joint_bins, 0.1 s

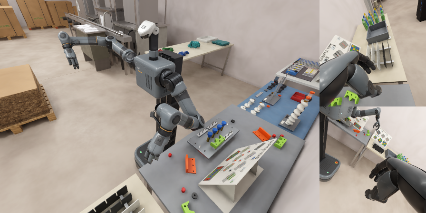R joints 62 106 -66 66 -36 99 81, 448 -501 410, 0 1 -100, 17 98 1, 33, tips 17 22 124, 26 71 125, 6 71 124, -13 40 67. L joints -10 42 33 134 51 -101 34, 409 452 273, -4 -21 -98, -91 -39 12, 47, tips 16 -15 124, 26 -78 125, 6 -79 125, -13 -40 66. Torso joints 730. Base. Camera 672 802 898, -52 -60 -61, -77 64 2

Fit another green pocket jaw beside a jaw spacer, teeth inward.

128 129 128 129 128 128 128 86 128 128 128 128 128 128 128 128 128 128 128 128 128 128 128 128 128 128 128 124 128 128 128 128 128 128 128 128 128 128 128 128 128 103 128 128
